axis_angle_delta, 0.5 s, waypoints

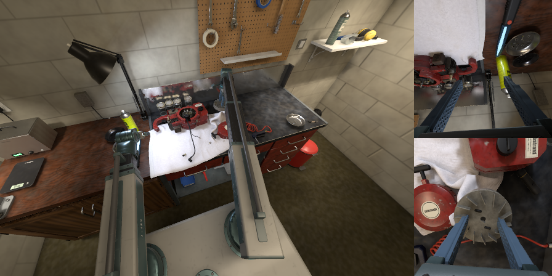R 886 -434 182, 3 5 -100, 99 -14 3, 56. L 663 170 253, 71 0 -70, 1 100 0, 80. Camera 36 -25 878, 60 -20 -77, -32 -95 0

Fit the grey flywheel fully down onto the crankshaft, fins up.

right position: 1.0 0.1 0.0; rotation: -0.22 0.02 -0.98 25.4; gripper: 7.0
left position: 0.0 0.0 0.0; rotation: 0.03 0.99 -0.13 0.1
